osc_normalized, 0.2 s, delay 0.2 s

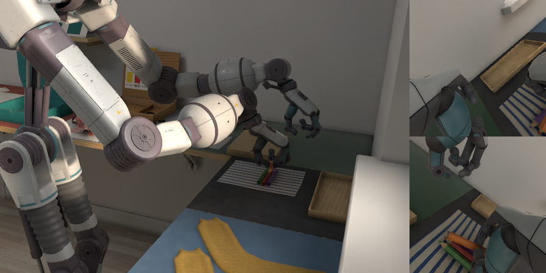R 664 181 43, -1 2 -100, 100 -6 -1, 0, tips 24 43 133, 27 71 136, 9 55 81. L 759 323 115, 0 1 -100, -93 38 0, 14, tips 24 -34 133, 26 -83 135, 8 -54 93. Base. Camera 648 -1210 622, -14 93 -33, 99 16 3

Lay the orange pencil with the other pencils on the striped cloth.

[0.000, 0.002, -0.049, 0.000, 0.000, 0.000, 1.00, 0.000, 0.000, 0.000, 0.000, 0.000, 0.000, 0.000, 0.000, 0.000, 0.000, 0.000, 0.000, 0.000, 0.000, 0.000, 0.75, 0.000, 0.000, 0.000, 0.000, 0.000, 0.000, 0.000, 0.000, 0.000, 0.000, 0.000, 0.000]
